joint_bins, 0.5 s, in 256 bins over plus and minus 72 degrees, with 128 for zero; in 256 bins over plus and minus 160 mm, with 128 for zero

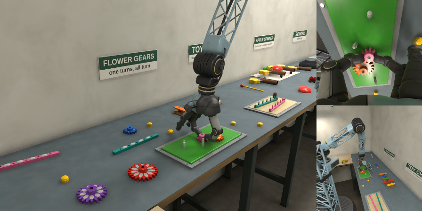R joints 74 55 37 127 93 -30 -80, 427 -332 28, 1 -3 -100, 41 -91 3, 23, tips 0 -25 157, 30 110 168, 0 21 160, -30 113 167. Torso joints 586. Base. Camera 765 534 478, -18 -93 -33, -98 19 0

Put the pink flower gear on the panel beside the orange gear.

128 127 129 128 129 128 127 46 128 125 129 128 128 128 128 131 129 128 124 131 128 128 128 128
